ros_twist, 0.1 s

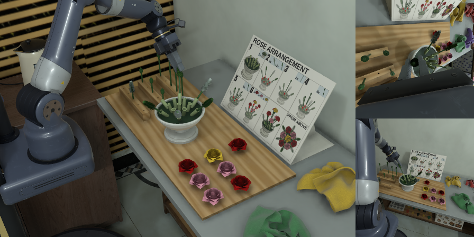R 568 65 1027, 17 -54 -82, 10 -82 56, 21. Base. Camera -77 -1223 1841, 35 73 -58, 88 -47 -6

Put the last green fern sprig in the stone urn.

twist: {linear: {x: -0.023, y: -0.033, z: -0.052}, angular: {x: 0.00, y: 0.00, z: 0.00}}
gripper: {position: 0.000}
cmd_vel: {linear: {x: 0.000, y: 0.000}, angular: {z: 0.00}}
